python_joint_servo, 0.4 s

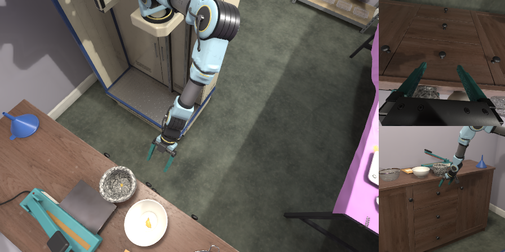R joints 23 67 -29 106 28 -12 31, 498 -628 774, -1 -61 -79, 100 0 -1, 80. Torso joints 728. Camera 692 -750 1665, -18 36 -92, 84 55 5
arm.servo_j([0.394, 1.167, -0.512, 1.855, 0.489, -0.208, 0.544])
arm.gripper.move(0.080)
torso.move(0.728)

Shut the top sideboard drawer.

finish()
